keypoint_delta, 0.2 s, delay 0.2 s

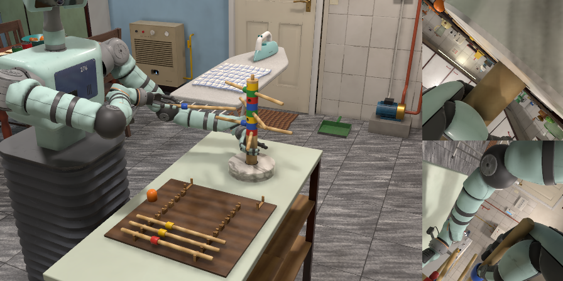R -140 591 1551, 94 29 -17, 18 1 98, 6, tips 13 30 105, 18 48 105, 3 49 105. L 158 740 1492, 75 0 -66, 66 0 75, 36, tips 13 -15 104, 18 -64 105, 4 -63 105. Base. Camera 1657, -1 42 91, 100 2 0

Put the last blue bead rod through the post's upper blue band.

R499495511504498511501498500t500503499i499496499m500500500 L500500500503500503497500496t500500500i500500500m500500500 B500500500
